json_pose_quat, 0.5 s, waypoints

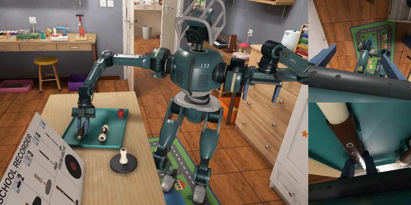R 514 -438 20, 52 22 -83, -39 92 0, 23. L 300 338 292, 0 0 -100, 27 -96 0, 110. Base. Camera 1323 271 718, -83 -33 -45, -39 92 4
{"right": {"position": [0.514, -0.438, 0.020], "rotation": [0.289, -0.189, 0.937, 0.058], "gripper": 0.023}, "left": {"position": [0.300, 0.338, 0.292], "rotation": [0.001, 0.991, 0.135, 0.001], "gripper": 0.110}, "base": [0.000, 0.000, 0.000]}

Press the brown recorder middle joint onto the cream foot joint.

{"right": {"position": [0.515, -0.433, 0.050], "rotation": [0.291, -0.189, 0.936, 0.059], "gripper": 0.001}, "left": {"position": [0.301, 0.338, 0.292], "rotation": [0.001, 0.991, 0.131, 0.001]}}
